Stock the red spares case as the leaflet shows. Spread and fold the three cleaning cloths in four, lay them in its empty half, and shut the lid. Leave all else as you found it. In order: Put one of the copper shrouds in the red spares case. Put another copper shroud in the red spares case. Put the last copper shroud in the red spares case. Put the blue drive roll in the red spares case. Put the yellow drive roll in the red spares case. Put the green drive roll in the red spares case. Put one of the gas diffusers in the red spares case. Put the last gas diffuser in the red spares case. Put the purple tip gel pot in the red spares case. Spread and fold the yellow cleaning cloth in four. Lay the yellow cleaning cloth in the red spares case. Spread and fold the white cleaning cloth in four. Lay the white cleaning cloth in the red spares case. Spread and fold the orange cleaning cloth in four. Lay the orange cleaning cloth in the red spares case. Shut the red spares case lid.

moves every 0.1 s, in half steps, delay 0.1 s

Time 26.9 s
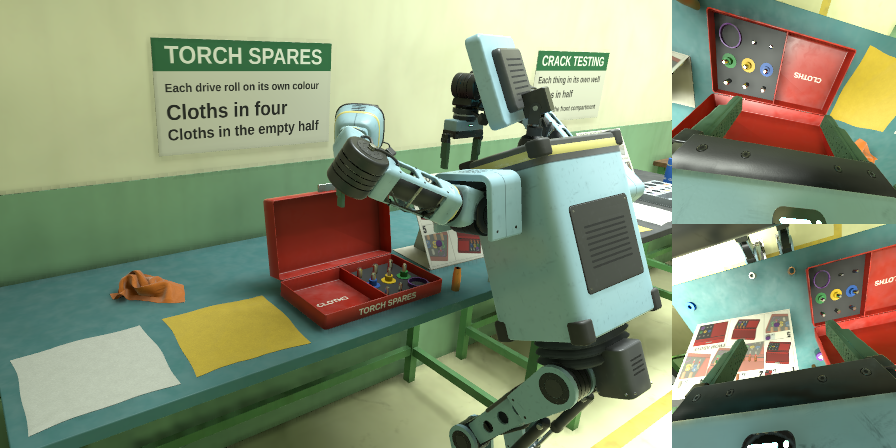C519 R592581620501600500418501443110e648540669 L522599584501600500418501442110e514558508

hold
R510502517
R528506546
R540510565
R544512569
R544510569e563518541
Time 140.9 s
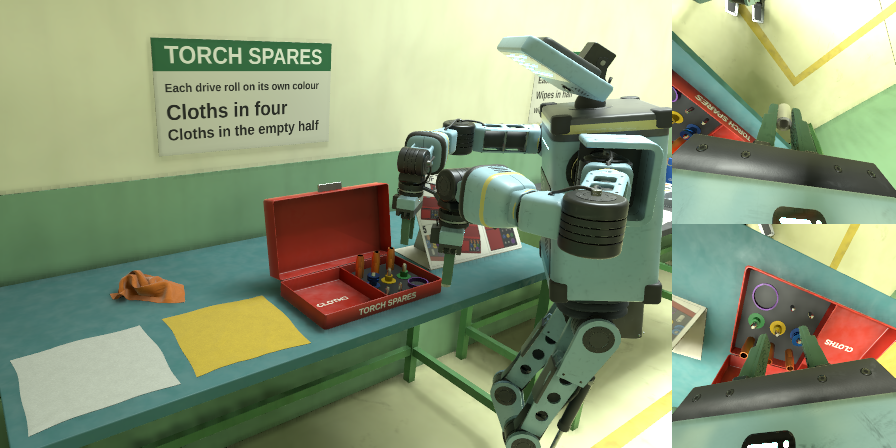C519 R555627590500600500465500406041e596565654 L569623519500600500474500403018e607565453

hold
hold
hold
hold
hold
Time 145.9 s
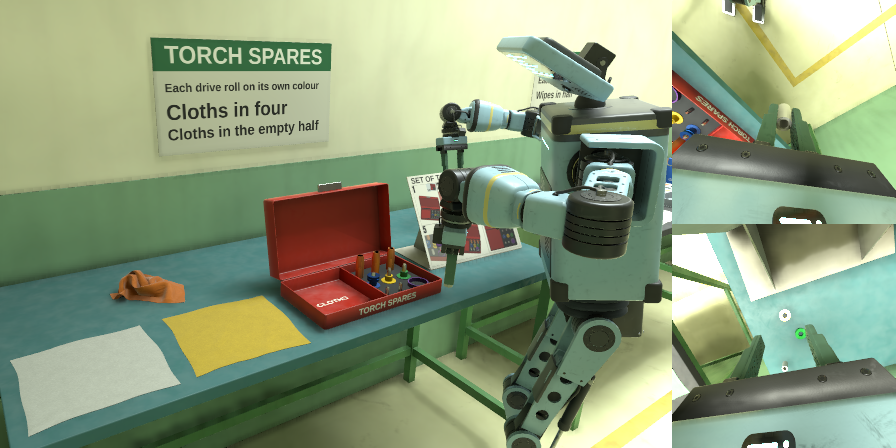C519 R616614732512597477411500455057e685564732 L569623519500600500475500403018e608565453

R506578496
R504548498
hold
R500500500
hold
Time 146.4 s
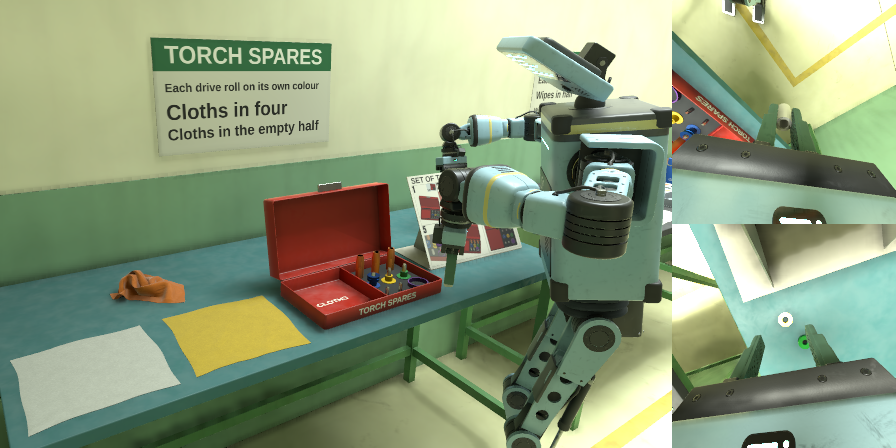C519 R617630731512597477411500455057e686566732 L569623519500600500475500403018e608565453

R500504500
R502528496
R503554494
R503566494
R503566494e490504501
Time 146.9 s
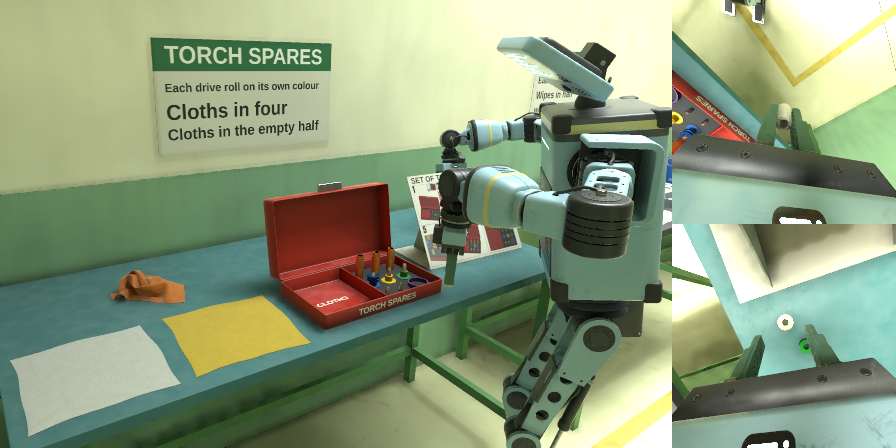C519 R617638730512597477411500454057e685567732 L569623519500600500475500403018e608565453

R503566494
R501560494
R504538496
R502512498
hold
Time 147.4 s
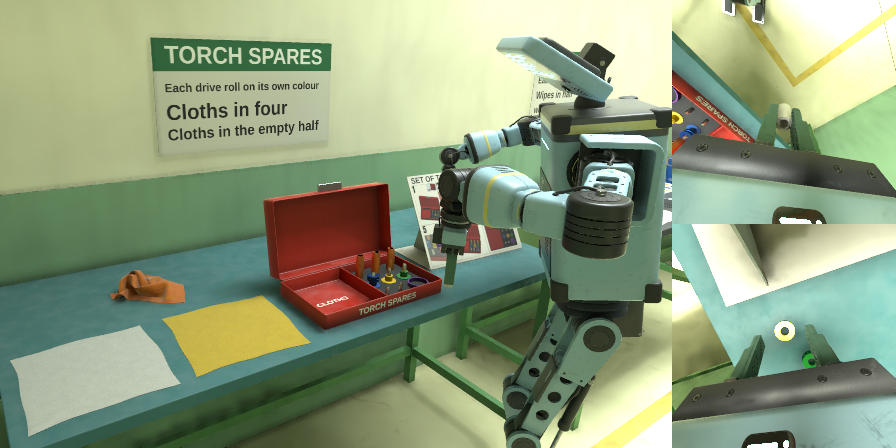C519 R618651728512597477411500455057e682569732 L569623519500600500475500403018e608565453

hold
R502522500
R502544500
R502554500
R502548500
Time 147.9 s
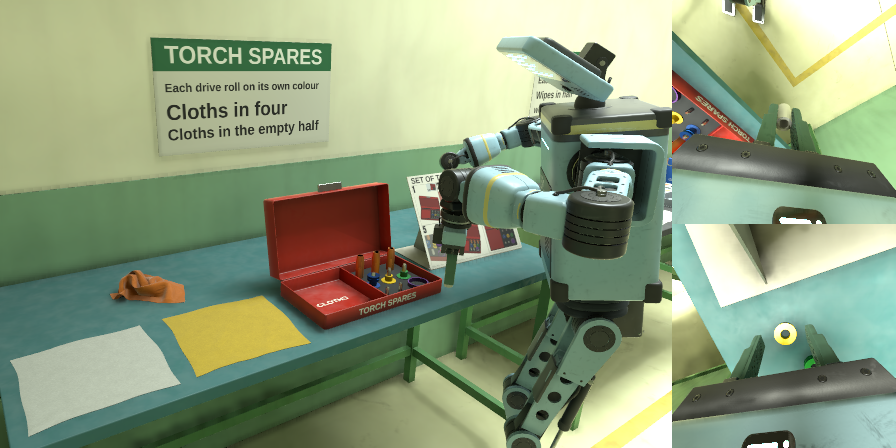C519 R619657728512597477411500455057e681570732 L569623519500600500475500403018e608565453

R502528500
hold
R500500500
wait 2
R500502500
R500504498
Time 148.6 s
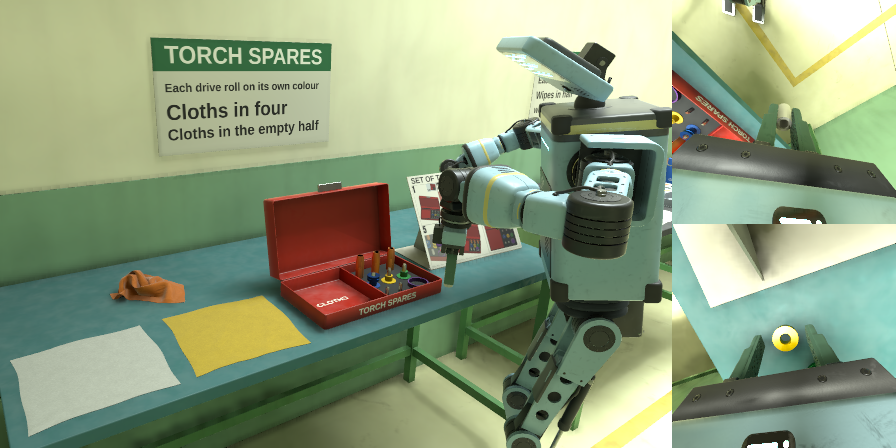C519 R619663728512597477411500455057e679572732 L569623519500600500475500403018e608565453

R500504498
R500504500
R500504500
R500504500
R500504500
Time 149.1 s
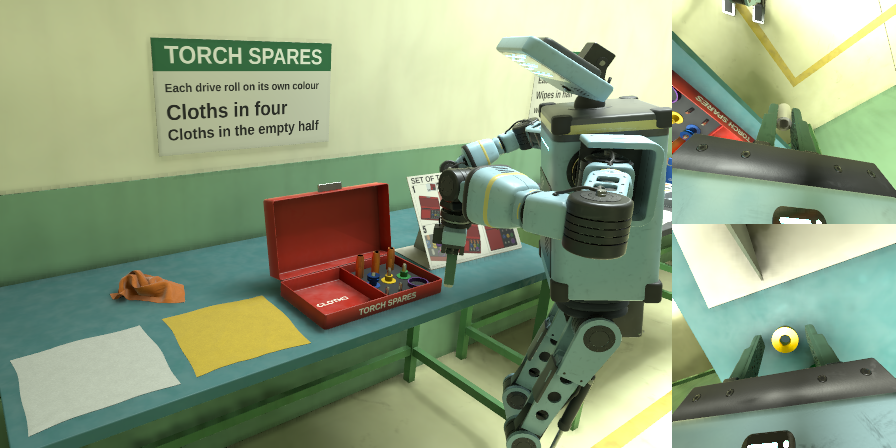C519 R619664728512597477411500455057e679572732 L569623519500600500475500403018e608565453

R500504500
R500504500
R500504500
R500504500
R500504500
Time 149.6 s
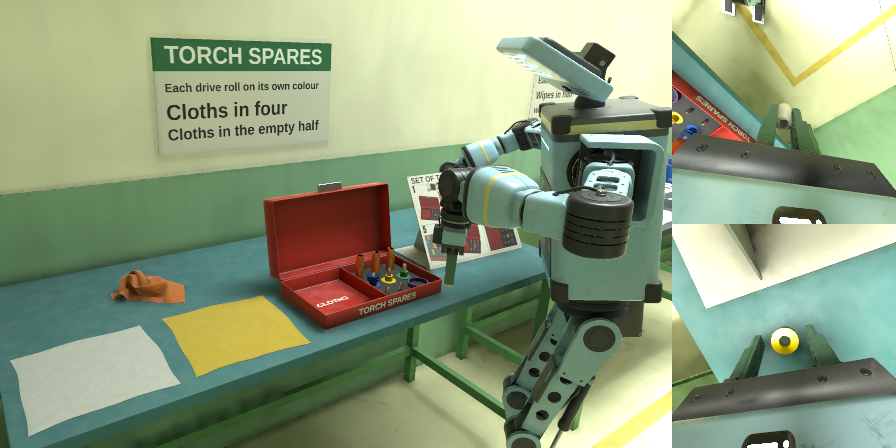C519 R619665728512597477411500455057e678573732 L569623519500600500475500403018e608565453

R500504500
R500504500
R500504500
R500500500
hold
hold
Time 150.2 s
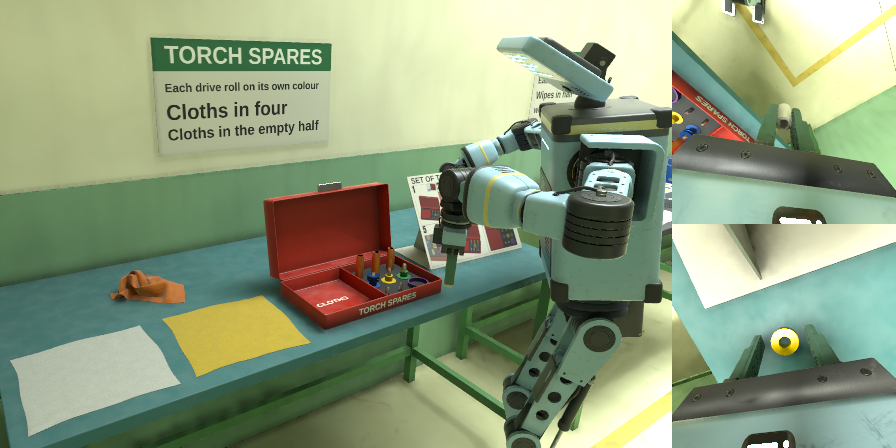C519 R619665728512597477411501455057e678573732 L569623519500600500475500403018e608565453

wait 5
R500498500
hold
hold
hold
R500500500500500502460
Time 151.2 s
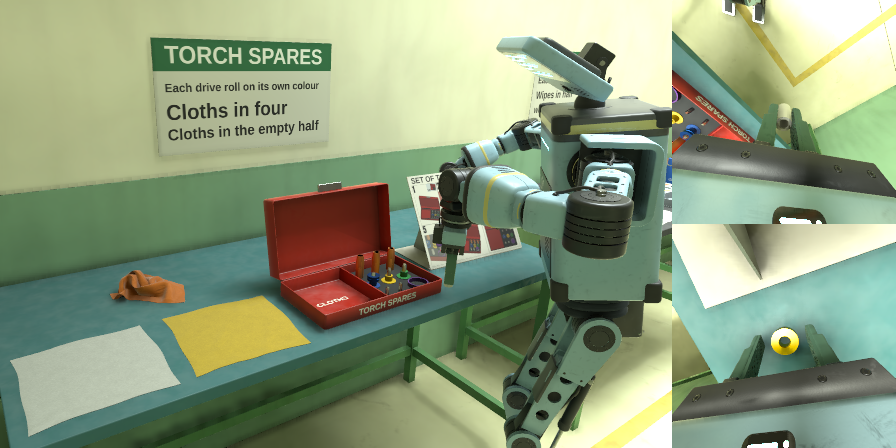C519 R619665728512597477411500455057e678573732 L569623519500600500475500403018e608565453

R500500500500500502460
R500500500500500500460
R500500500498500500464
hold
hold
